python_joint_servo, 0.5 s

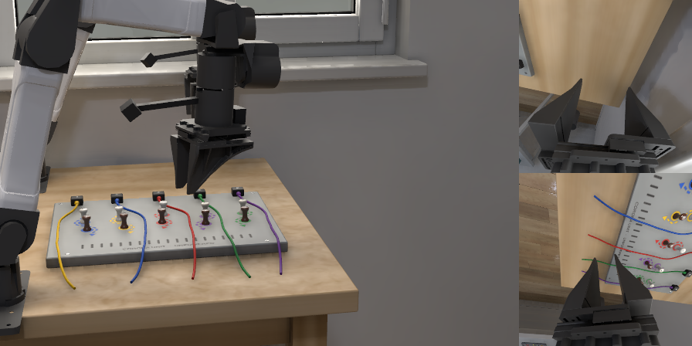R joints 14 15 85 84 89 -10, 332 -236 916, -7 0 -100, -42 91 3, 30. L joints -1 24 73 82 87 1, 397 294 911, 1 -5 -100, -3 100 -6, 75. Camera 224 -1475 1290, 17 95 -28, 98 -18 0
right.servo_j([0.248, 0.261, 1.485, 1.465, 1.554, -0.181])
right.gripper.move(0.030)
left.servo_j([-0.013, 0.416, 1.278, 1.434, 1.516, 0.022])
left.gripper.move(0.075)

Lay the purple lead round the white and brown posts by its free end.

right.servo_j([0.182, 0.584, 1.260, 1.369, 1.554, -0.821])
